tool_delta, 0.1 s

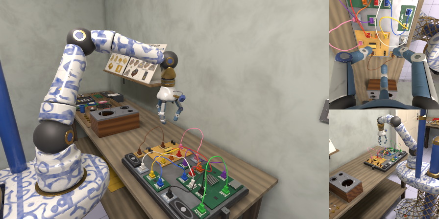R 17 308 768, 0 100 1, -99 0 -16, 53, tips 0 -39 146, 27 16 147, -28 16 147. Base. Camera 588, 1 33 95, 100 -2 0

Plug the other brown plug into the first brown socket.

R504500498500501500501t500500500i499500500m501500500 B500500500
